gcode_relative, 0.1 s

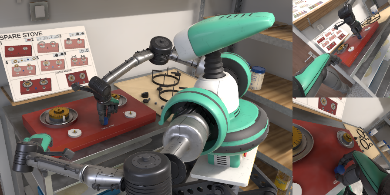R 490 40 86, 1 3 -100, 25 -97 -3, 24, tips 16 27 124, 24 66 125, 6 67 125, -10 42 56, -22 42 51. L 479 382 120, 23 -32 -92, -52 76 -39, 90, tips 15 6 125, 21 -99 126, 4 -99 125, -12 -100 122, -28 -99 104. Base. Camera -115 938 729, 38 -81 -44, -89 -44 5

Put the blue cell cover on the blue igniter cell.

T1 G91 G1 X0.0 Y0.0 Z0.0 A-0.1 B0.2 C-7.8 S9.1
